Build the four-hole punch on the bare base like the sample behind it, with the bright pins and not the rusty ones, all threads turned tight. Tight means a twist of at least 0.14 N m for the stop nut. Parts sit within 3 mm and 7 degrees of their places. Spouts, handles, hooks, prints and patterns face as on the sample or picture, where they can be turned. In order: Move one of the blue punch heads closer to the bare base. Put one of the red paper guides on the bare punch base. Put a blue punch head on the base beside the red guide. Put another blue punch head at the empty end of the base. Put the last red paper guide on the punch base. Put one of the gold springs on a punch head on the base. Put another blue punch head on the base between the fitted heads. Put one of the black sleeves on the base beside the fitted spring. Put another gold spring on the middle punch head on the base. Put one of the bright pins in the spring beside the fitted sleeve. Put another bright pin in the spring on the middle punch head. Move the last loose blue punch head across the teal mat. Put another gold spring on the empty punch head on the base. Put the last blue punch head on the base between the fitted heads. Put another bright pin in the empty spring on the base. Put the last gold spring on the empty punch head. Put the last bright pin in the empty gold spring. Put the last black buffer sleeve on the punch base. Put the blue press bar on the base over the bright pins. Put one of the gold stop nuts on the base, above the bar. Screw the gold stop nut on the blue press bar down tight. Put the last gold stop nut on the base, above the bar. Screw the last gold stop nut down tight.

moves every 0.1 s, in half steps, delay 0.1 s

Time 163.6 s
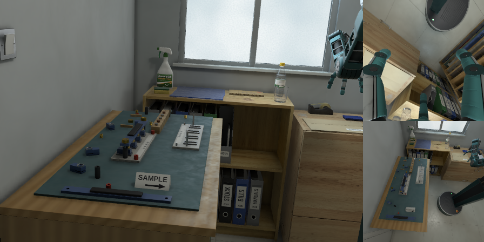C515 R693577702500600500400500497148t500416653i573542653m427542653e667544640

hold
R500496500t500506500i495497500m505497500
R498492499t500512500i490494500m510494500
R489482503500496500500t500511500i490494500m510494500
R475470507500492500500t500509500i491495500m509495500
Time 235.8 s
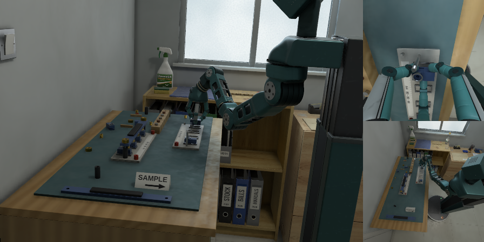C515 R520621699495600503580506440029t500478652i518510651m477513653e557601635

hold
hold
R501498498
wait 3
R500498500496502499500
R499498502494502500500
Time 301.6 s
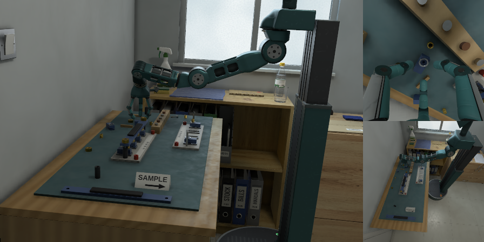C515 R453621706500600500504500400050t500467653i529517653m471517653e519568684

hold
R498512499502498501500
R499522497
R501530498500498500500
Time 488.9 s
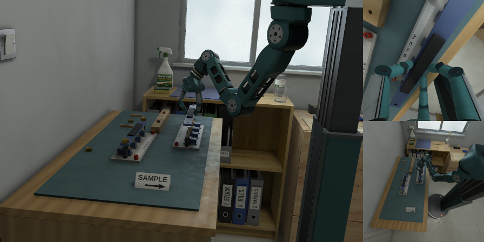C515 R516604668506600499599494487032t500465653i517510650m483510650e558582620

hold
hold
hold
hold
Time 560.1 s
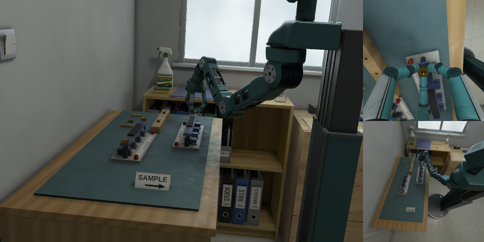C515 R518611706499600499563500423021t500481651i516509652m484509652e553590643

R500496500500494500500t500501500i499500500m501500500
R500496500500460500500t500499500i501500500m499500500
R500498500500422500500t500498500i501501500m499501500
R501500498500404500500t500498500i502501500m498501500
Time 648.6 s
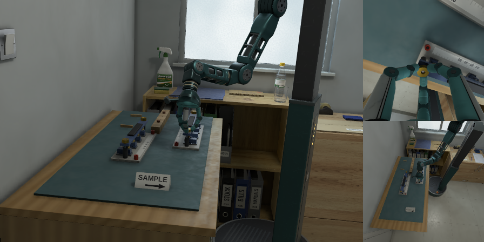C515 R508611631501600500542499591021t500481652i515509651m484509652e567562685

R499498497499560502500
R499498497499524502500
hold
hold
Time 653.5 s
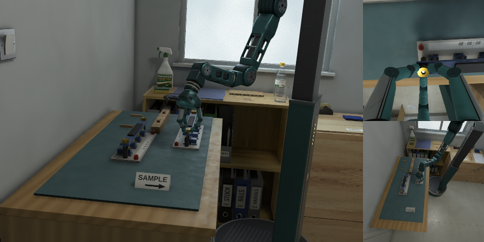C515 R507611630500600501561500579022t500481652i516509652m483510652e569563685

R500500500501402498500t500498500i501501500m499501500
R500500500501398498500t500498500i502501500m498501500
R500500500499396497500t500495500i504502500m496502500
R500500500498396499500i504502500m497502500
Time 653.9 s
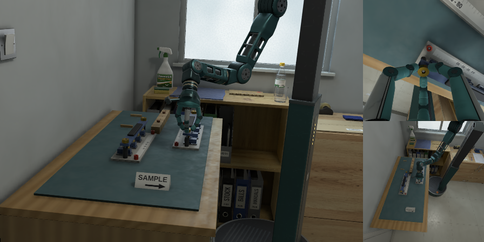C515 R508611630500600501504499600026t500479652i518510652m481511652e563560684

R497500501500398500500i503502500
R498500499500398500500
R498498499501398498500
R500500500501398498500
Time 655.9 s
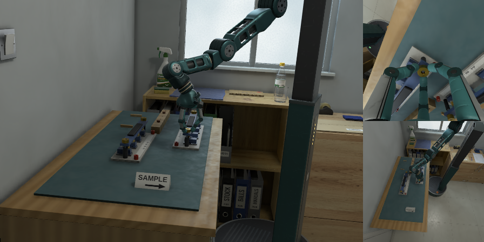C515 R507611630500600501401500513023t500480653i517510652m483510653e542536669

R499500502499602502500t500509496i492495496m509495495
R499498502498602499500t500510496i491495496m510494495
R500498500498602499500
R500500500500604500500
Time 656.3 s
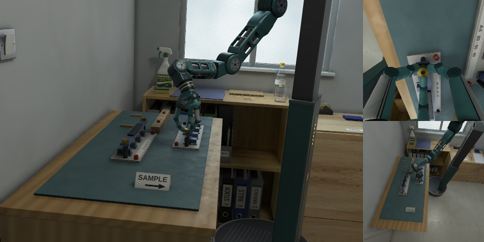C515 R507612630500600500443500582021t500481652i515509651m484509652e555554681

R500498500501602503500
R500498500499602502500
R500498500499602502500
R500498500500602500500
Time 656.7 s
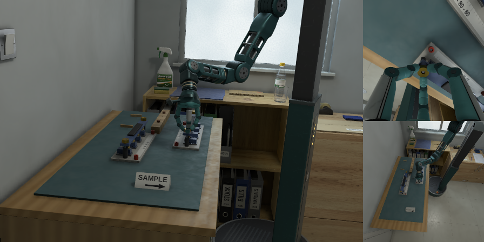C515 R507612631500600500516500599021t500481652i515509651m484509652e565562685

R500498500500594500500
R501498498499560502500
R501498498499524502500
hold
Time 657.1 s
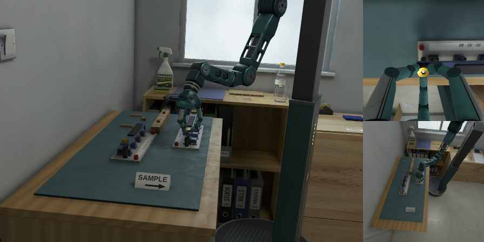C515 R507612630500600500565500576021t500482652i516509652m484510652e570563685

hold
Rt500507497i493496496m508495496
R500496500500492500500t500502499i498498499m503498499
R500496500501458498500t500499500i501500500m499500500
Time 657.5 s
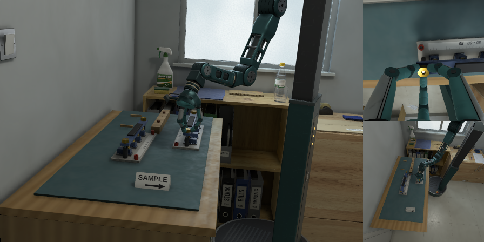C515 R508612630500600500564500577021t500481653i516509652m483510652e570563685

R500498500501420498500t500499500m499501500
R499500502500400500500t500498500i501501500m498501500
R499500502500398500500t500498500i501501500m498501500
R498500499500398500500t500495500i504502500m496502500
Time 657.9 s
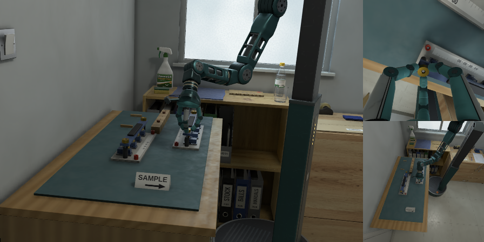C515 R508611631500600501503499600026t500479653i518510652m481511652e563560684

R498500499499398497500
R500500500499398497500i503502500
R500500500500398500500
R500500500500398500500
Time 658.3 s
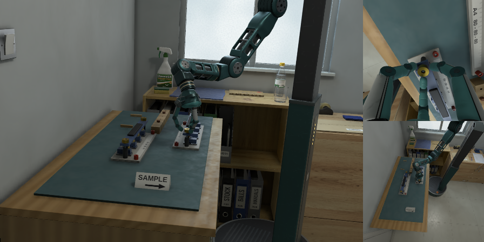C515 R507611630500600501434499575034t500474653i521512652m478513652e552551679

R498498499500398500500
R498498499500398500500
R500500500501404498500
R503500499501440498500
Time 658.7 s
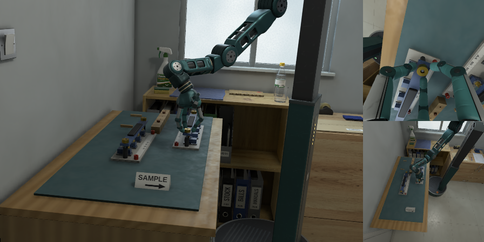C515 R507611630500600500401500511034t500474653i522513652m478513652e542536669

R503498499501478498500
hold
hold
R501502503t500504499i498499500m502499500
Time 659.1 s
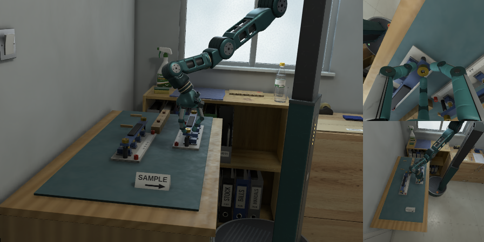C515 R507611630501600501400501501034t500474653i522513652m478513652e540533666

R500504500t500506499i496498500m504498500
Rt500505500
Rt500504500i496498500m504498500
Rt500499500i496498500m504498500
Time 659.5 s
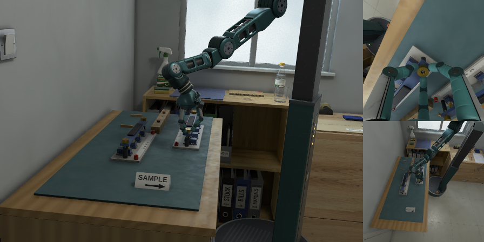C515 R507612630501600501400500501025t500479653i518510652m482511652e540532666

R499500502499506502500t500501500i499499500m502499500
R499500502499542502500t500505498i497498498m504498498
R500500500500580500500t500508497i493496496m508496496
R500500500500600500500t500508497i492496496m508495496
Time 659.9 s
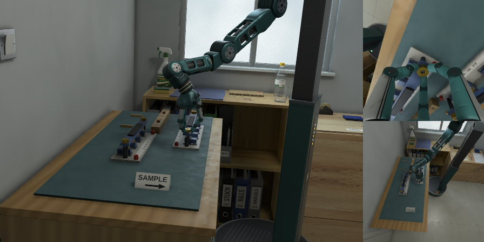C515 R507612630500600501405500530022t500480652i516509651m484510652e544541671

R499500502500602500500t500508497i492495496m509495496
R499500502499602502500t500509496i491495495m510494494
R500500500499602502500i490495495
R500498500499602502500
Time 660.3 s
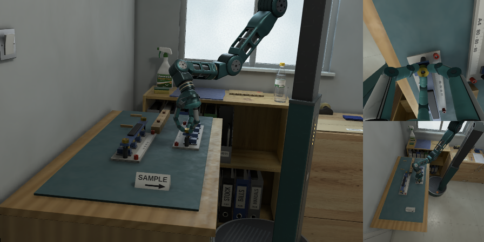C515 R507612630500600501443499582021t500481652i516509651m484509651e552551679

R500498500500602500500t500509496m510494495
R500498500500602500500
R500498500499602502500
R500498500499602502500
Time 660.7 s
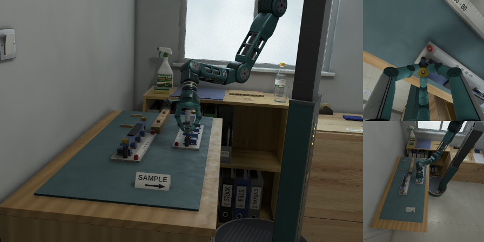C515 R507612631501600501525499597021t500481652i515509651m484509651e565561685

R500498500499596502500
R499498497499560502500
R499498497499522502500
hold
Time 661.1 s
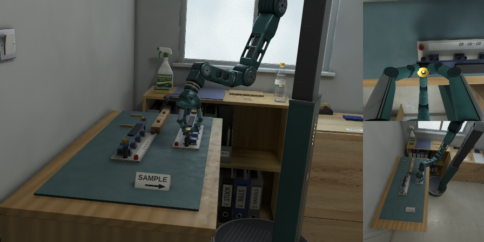C515 R508612630500600500565500576021t500481652i516509651m484509651e570563685

hold
R498496499t500506497i492496496m508496496
R498496499501492498500t500502499i497499499m503499499
R500496500501458498500t500499500i501500500m499500500
R500496500501420498500t500499500i501501500
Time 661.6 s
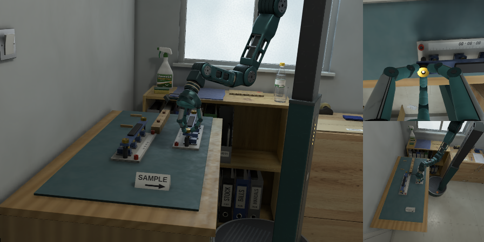C515 R508612630500600501561500579022t500481652i516509652m483510652e569563685

R500500500500400500500t500498500i501501500m499501500
R500502500498396499500t500498500i502501500m498501500
R500500500499396497500t500497500i503502500m497502500
R498498499501398498500t500497500
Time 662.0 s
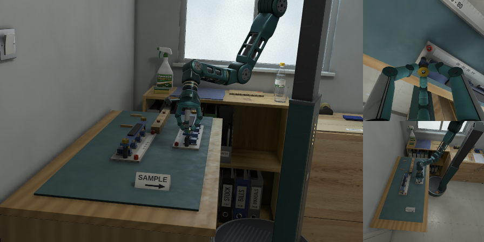C515 R508611630500600500494500600027t500478652i518511652m481511652e560558683

R497500501500398500500t500497500i502501500
R500500500500398500500i502501500m499501500
R500500500501398498500
R501498498501398498500m499501500
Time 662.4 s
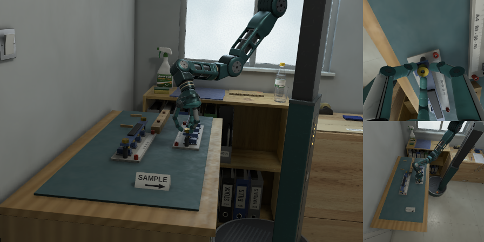C515 R507611631499600501427499568033t500475652i521512652m479512652e549548676

R500498500498398499500i501501500
R500500500498406499500i501500501
R503500499501440498500
R503498499
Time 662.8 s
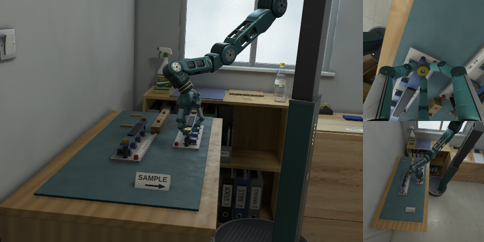C515 R507611630500600500400500505035t500475652i522513652m478513652e541534667

hold
R499500502500500500500
hold
hold
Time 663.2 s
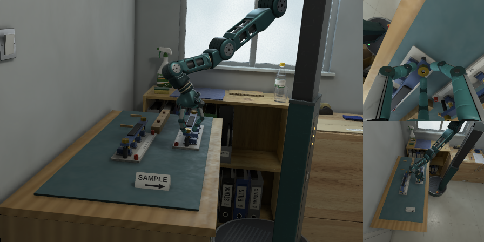C515 R508611630501600500400501501035t500475652i522513653m478513652e541533667

hold
hold
Rt500504501i495497500m504498501
R500502500
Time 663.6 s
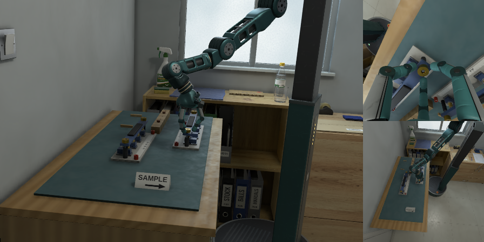C515 R507611630501600500400501501033t500476652i521512653m478513652e541533667

Rt500505500i495497500m504498500
Rt500506500i495497500m505497500
Rt500504498i496498498m505497498
R500500500500508500500t500507497i492495496m508495496
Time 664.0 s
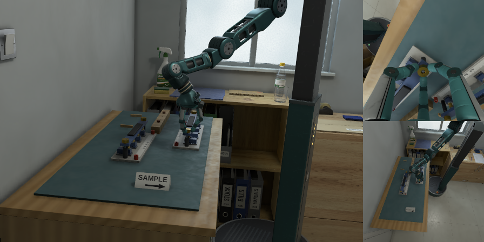C515 R507612630501600500400501501023t500480653i517510653m483510653e540532667

R500500500499542502500t500507496i492495495m508495495
R499500502499580502500
R499500502500598500500t500507497m508495496
R500498500500602500500
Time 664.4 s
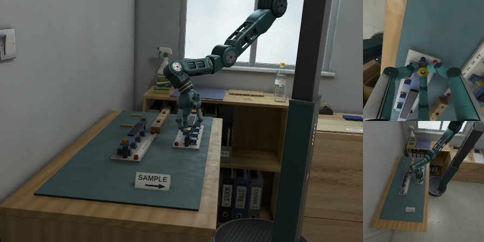C515 R507612630500600501412500547021t500481652i516509652m484509652e547545674

R500498500500602500500t500508497i492495496m509495496
R500498500500604500500t500509496i490494495m510494495
R500498500499602502500t500510496
R500498500499602502500m511493494
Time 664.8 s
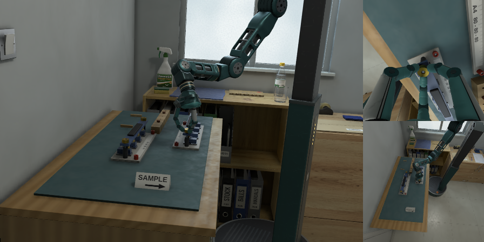C515 R507612630500600501469499595021t500481652i515509652m484509652e557556682

R500498500499602502500t500509496
R500498500500602500500i490494495
R500498500500602500500
R500498500499596502500
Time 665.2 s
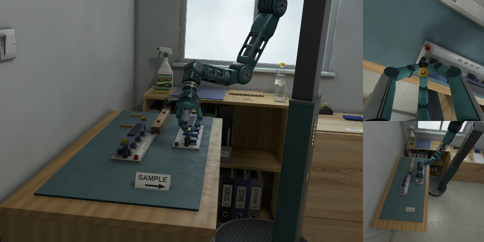C515 R507612631501600501542499591021t500481652i515509652m484509652e567562685

R501498498499560502500
R499498497499522502500t500507497i492495496m509494496
Rt500506497i493495496m508495496
Rt500507497i491494495m509494495
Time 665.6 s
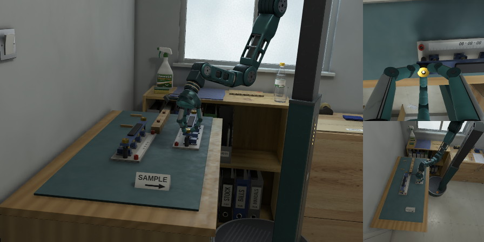C515 R507612630500600500565500576021t500482652i516509652m483510652e570563685

Rt500506497i493496496m508495496
R500500500t500502499i497498499m503498499
Rt500499500i501500500m499500500
Rt500498500
R500500500501500498500t500498500i502501500m499501500
Rt500497500i502501500m498501500
Rt500496500i504502500m496502500
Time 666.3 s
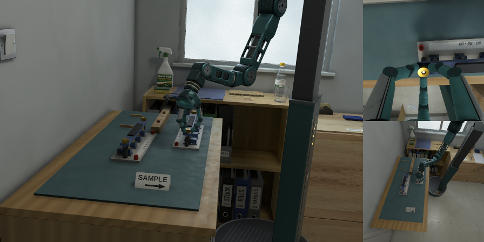C515 R507612630500600500565500576025t500479652i518510652m481511653e570563685

Rt500496501i504502500
hold
Rt500498500
R502500501500492500500t500499500
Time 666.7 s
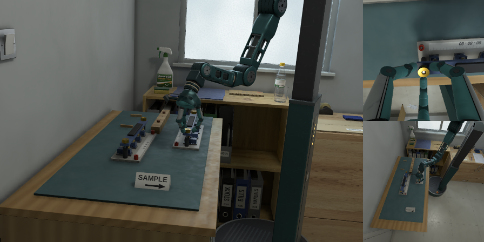C515 R507612630500600500565500576034t500475653i522512652m478513653e570563685

R502500501500458500500
R499502502500420500500
R497500501500402500500
R498500499500398500500
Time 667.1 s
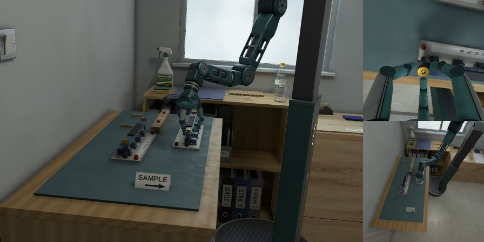C515 R508612631500600501531499595035t500474653i522513652m478513653e565561685

R498498499500398500500
R498500499498398499500
R498500499499398497500
R500498500501398498500
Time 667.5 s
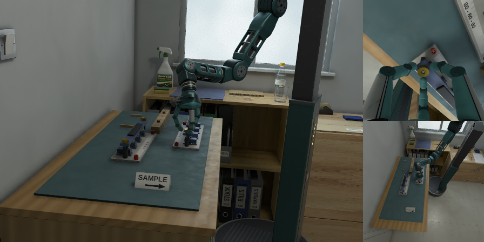C515 R507612630500600500457500590035t500474653i522513652m478513652e554554680

R498498499500398500500
R498500499500398500500
R500500500500398500500
R503498499500404500500
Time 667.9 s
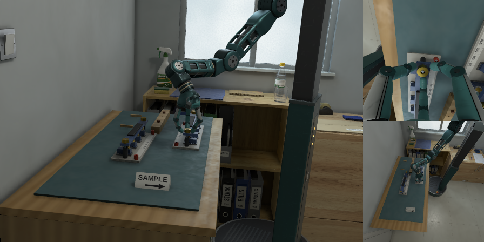C515 R507612631500600500407500536035t500474653i522513652m478513652e544540671

R503498499501440498500
hold
hold
hold
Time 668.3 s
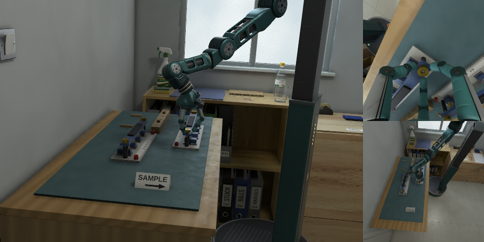C515 R507612630500600501400500501035t500474653i522513652m478513652e541533667

R500502500t500503500i498499500m502499500
R500504500t500505500i496498500m504498500
Rt500505500i496498500m504497500
Rt500505500i496498500m504497500
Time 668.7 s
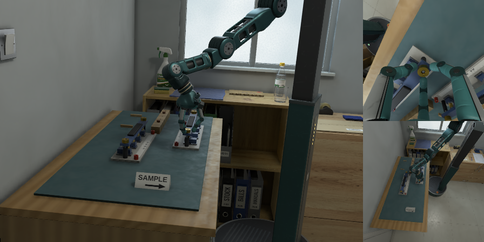C515 R507612630500600501400500501029t500478653i520511652m480512652e540532666

Rt500502500i496497500m504498500
R500502500500506500500t500503499i497498499m503499499
R500502500500538500500t500509496i490494495m510494495
R499502502500572500500t500516492i481489489m518490489
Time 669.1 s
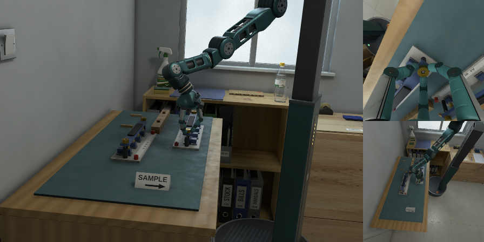C515 R507612630500600501400500506023t500480653i517510653m483510652e542535668

R499502502499592502500t500519490i478487485m523487485
R499500502499600502500i480488487
R499500502500604500500m521488487
R498500499497606501500
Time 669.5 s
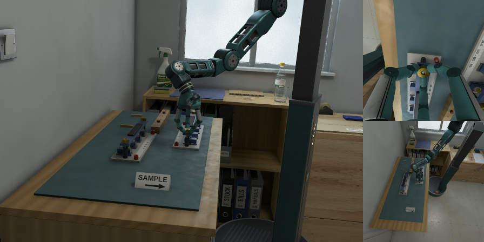C515 R508612630500600501419499559020t500481652i516509651m485509651e549547676

R496500501499606502500i477487486m520488488
R497500501499604502500
R500500500499604502500
R503500499500604500500i481489488m521487487
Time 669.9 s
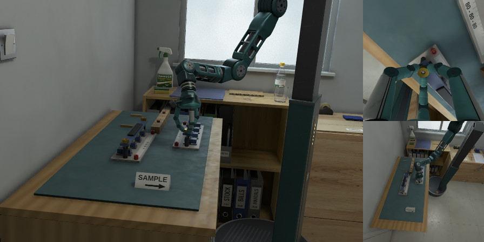C515 R507612631500600501493499600019t500481652i514508651m484509651e563560684

R501500498500602500500
R501500498499600502500
R501500496499570502500i483489489m521487486
Ri482489489m522486486
